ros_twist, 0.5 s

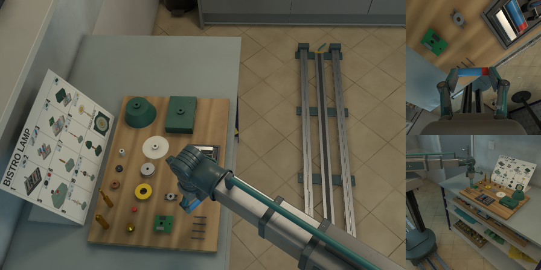R 391 559 117, 0 0 -100, 77 -64 -1, 64. Base. Camera -57 397 1218, 52 13 -85, 12 -99 -8

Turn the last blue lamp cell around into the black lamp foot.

twist: {linear: {x: 0.183, y: 0.014, z: 0.035}, angular: {x: 0.00, y: 0.00, z: 1.87}}
gripper: {position: 0.054}
cmd_vel: {linear: {x: 0.000, y: 0.000}, angular: {z: 0.000}}
